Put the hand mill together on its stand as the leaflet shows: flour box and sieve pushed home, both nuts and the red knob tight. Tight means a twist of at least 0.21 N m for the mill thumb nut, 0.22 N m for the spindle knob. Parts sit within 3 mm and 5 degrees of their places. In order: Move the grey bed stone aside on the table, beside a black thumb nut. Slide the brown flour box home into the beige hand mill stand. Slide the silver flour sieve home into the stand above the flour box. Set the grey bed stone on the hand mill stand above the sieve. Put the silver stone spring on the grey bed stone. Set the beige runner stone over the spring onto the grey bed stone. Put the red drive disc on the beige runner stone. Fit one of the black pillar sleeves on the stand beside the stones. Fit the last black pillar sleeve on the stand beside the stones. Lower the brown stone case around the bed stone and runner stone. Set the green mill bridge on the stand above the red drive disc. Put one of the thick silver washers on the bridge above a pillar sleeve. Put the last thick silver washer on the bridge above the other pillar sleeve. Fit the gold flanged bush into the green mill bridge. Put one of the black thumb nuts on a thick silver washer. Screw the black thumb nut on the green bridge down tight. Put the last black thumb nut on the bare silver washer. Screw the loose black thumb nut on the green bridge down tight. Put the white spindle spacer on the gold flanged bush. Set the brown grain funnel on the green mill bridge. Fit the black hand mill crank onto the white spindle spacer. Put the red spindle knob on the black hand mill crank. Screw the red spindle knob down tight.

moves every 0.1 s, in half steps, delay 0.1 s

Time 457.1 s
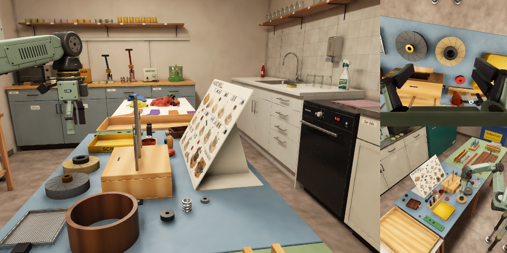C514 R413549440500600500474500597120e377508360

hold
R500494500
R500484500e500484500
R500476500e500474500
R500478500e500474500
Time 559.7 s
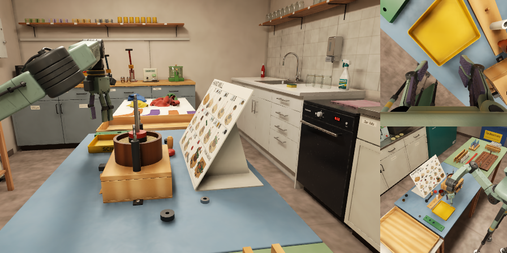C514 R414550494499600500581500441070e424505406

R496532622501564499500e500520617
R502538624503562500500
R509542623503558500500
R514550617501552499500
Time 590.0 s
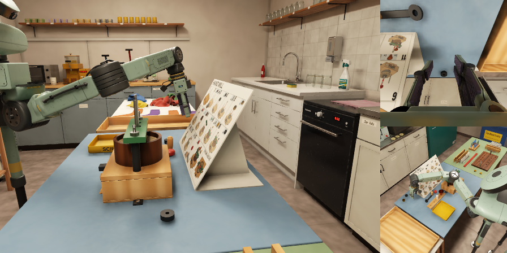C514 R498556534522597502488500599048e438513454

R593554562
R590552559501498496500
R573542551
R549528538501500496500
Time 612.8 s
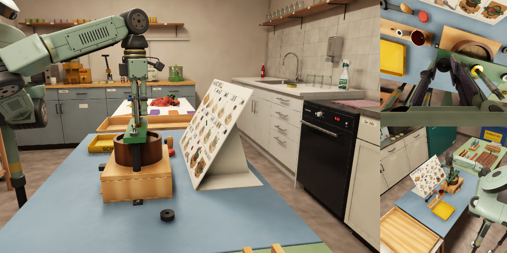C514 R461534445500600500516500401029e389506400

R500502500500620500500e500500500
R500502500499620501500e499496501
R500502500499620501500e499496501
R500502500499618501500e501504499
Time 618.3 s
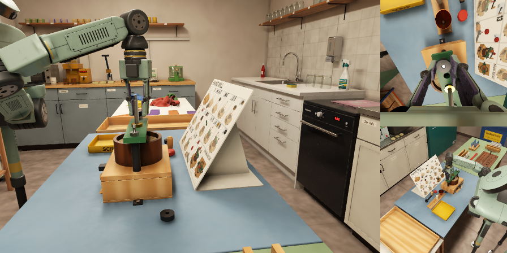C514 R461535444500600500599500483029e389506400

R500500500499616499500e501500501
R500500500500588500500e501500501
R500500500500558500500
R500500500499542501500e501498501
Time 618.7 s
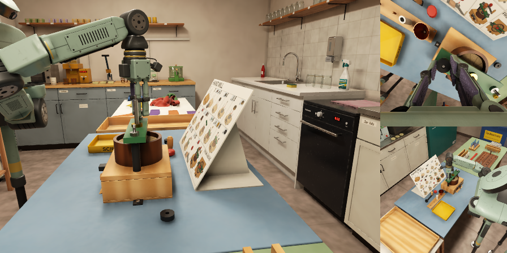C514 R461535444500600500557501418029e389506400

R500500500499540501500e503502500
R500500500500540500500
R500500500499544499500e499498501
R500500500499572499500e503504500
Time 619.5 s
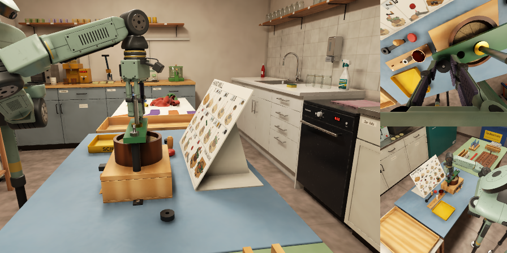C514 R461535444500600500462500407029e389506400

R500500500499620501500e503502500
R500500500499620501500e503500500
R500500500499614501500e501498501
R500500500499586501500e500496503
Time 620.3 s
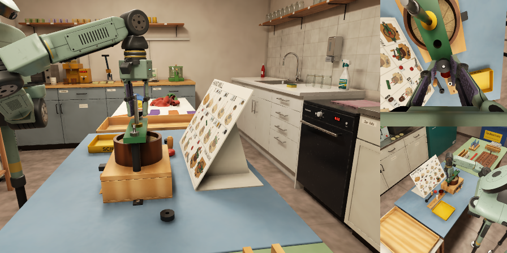C514 R461535444500600500402500522029e389505400

R500500500500536500500e499496501
R500500500500522500500
hold
hold
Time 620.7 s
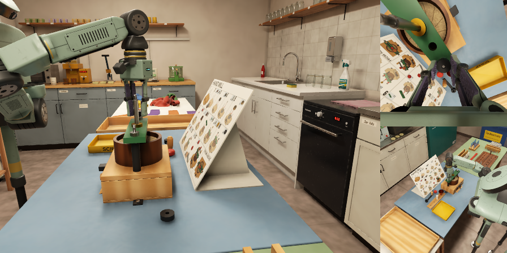C514 R461535444500600500411500545029e389505400

R500500500500450500511e501504499
R500500500500400500500e507510498
R500500500500382500500e507510498
R500500500501382501500e507510498
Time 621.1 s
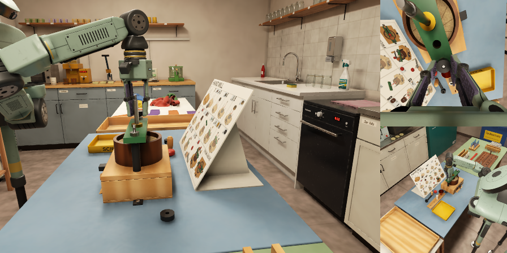C514 R461535444500600500401500511032e389506400

R500500500500378500500e503502500
R500500500500382500500e500498500
R500500500500380500500e499496501
R500500500500380500500e499498501
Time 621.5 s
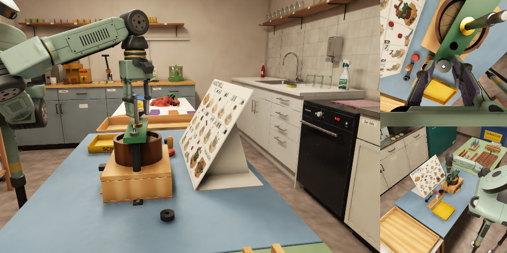C514 R461535444500600500436500423040e390507400

R500500500500378500500e500500500
R500498500500380500500e500498500
R500500500501378501500e500498500
R500500500501380501500e503504500
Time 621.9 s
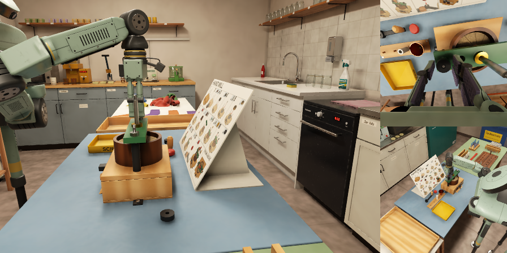C514 R461535444500600500510500401040e390507400

R500500500500380500500e500500500
R500500500500378500500e497500500
R499500501500378500500e497498500
R500500500500378500500e500498500
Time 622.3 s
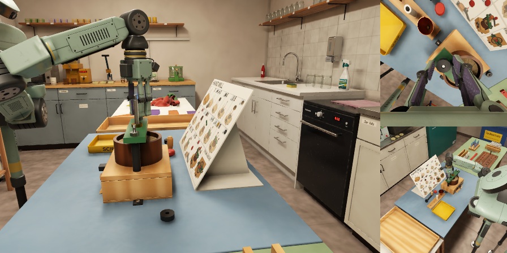C514 R461535444500600500584500445040e390507400

R500500500500382500500e504506498
R500500500501382501500e500502500
R500500500501378501500e499496501
R500500500500380500500e500498500
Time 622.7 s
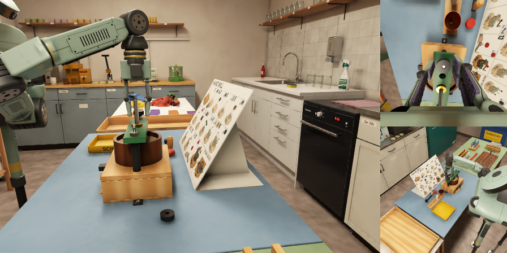C514 R461535445500600500595500532040e390507400

R500500500500378500500e500500500
R500500500500382500500e503506500
R500500500500380500500e500500500
R500500500500396500485e504506498
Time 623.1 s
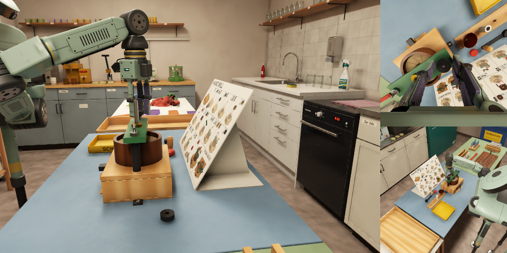C514 R461535444500600500535500594040e390508400

R500500500500478500500
R500502500500568500500
R500500500500612500500e492486503
R500498500500620500500e500500500
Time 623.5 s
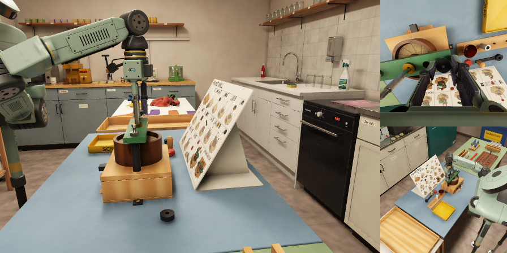C514 R461535444500600500517500598030e389506400

R501500501500622500500e500502500
R501500499500620500494e497496500
R501500499500622500500e500500500
R501500499499622499500e501504499
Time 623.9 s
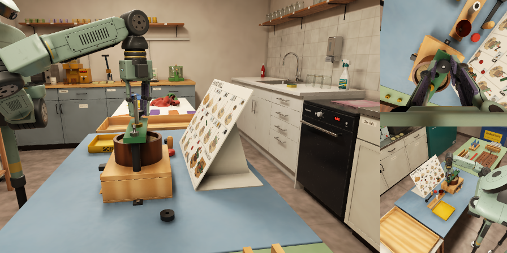C514 R460535445499600500587501549029e389506400

R501500499499622499500e500502500
R501500499499624499500e497498500
R499500499500620500500e500500500
R499500499500620500500e501502499
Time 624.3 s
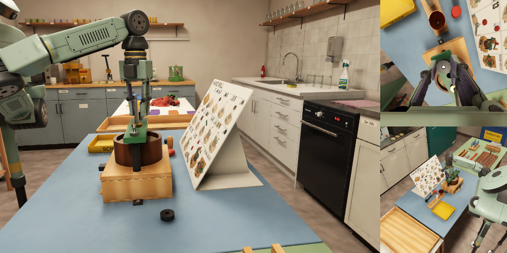C514 R461535445500600500592500462029e389506400

R499500499497620500500e500500500
R499500499499622501500e499496501
R499500499500620500500e497496500
R497500500499622499500e503502500
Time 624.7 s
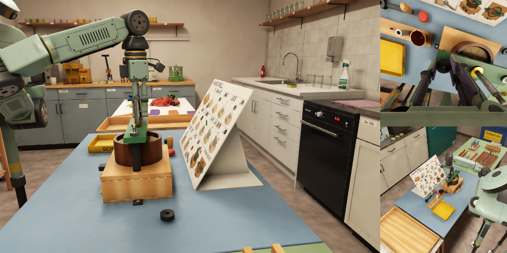C514 R461535445500600500529500404029e389506400

R497500500499620501500e503504500
R497500500499620501500e497498500
R497500500500622500500e499494501
R499500501500622500500e499496501
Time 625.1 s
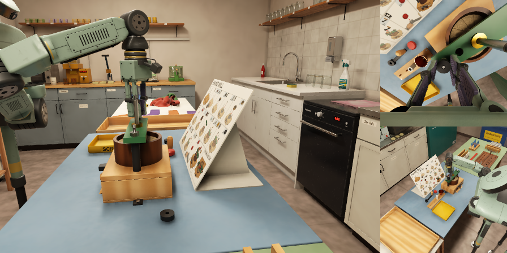C514 R461535444500600500443500418029e389506400

R499500501500622500500e503502500
R499500501500620500500e503502500
R499500501500622500500e501498501
R500500503500612500500e501498501
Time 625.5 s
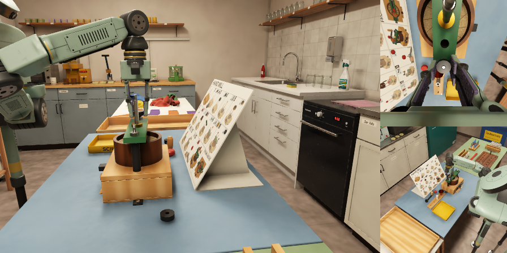C514 R461535444500600500400500494029e389506400

R500500503500572500500
R500500503500528500500
hold
hold
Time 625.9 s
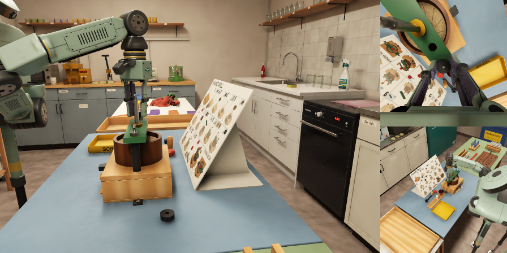C514 R460535444500600500411500546029e388505400

R500498503500448500511e508510500
R500498503500398500500e511514500
R500500503501378501500e510512498
R500500500501378501500e506506500
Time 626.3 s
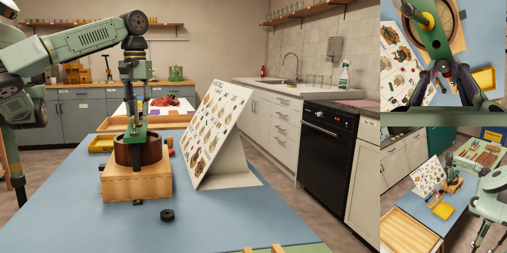C514 R461535445500600500401500513035e389507400

R500500500500380500500e499496501
R500500500500380500500e500500500
R500500500500382500500e501502499
R500502500500380500500e500500500
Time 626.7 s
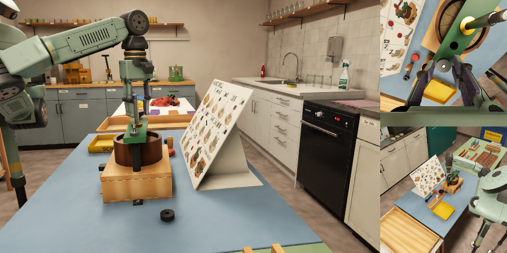C514 R461535445499600500429500430040e390507400

R500500500500378500500e500500500
R500500500500378500500e497498500
R500500500500380500500e500500500
R500500500500380500500e501504499
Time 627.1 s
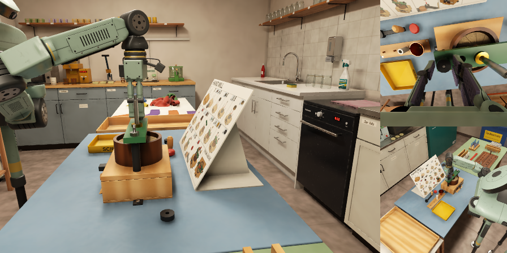C514 R461535445500600500510500401040e390507400

R500500500501378501500e500500500
R500500500501382501500e499498501
R500500500500380500500e499498501
R500500500500378500500e496498499
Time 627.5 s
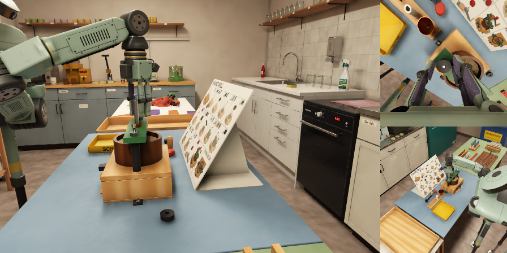C514 R461535445499600500583501445040e390507400

R500500500500378500500e500504497
R500500500501380501500e501502499
R500500500501380501500e499496501
R500500500500378500500e500500500
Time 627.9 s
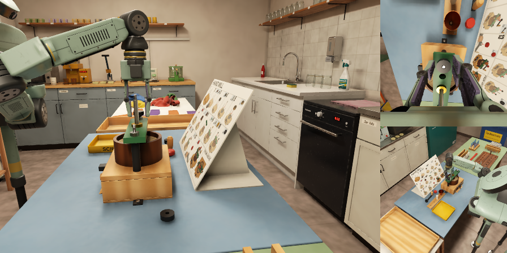C514 R461535445499600500595501531040e390508399

R500500500500378500500e500500500
R500500500500380500500e506506500
R500500500500378500500e500500500
R500500500500396500485e503504500
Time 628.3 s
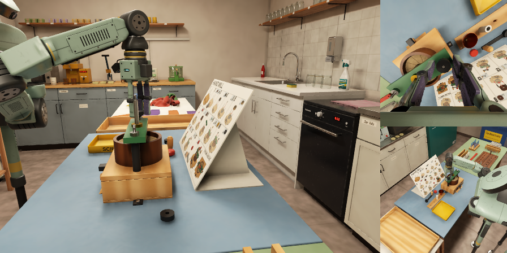C514 R461535445500600500535500594040e390508399

R500500500500478500500
R501500499500568500500
R501500499500612500500e492486503
R499498501500622500500e500500500
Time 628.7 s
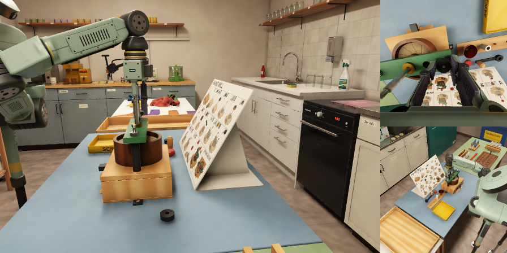C514 R461536444500600500516501599030e389506400

R499498501500620500500e501502499
R500498503500620500493e499500499
R500498503499622499504e499496501
R501498501499618499500e500500500
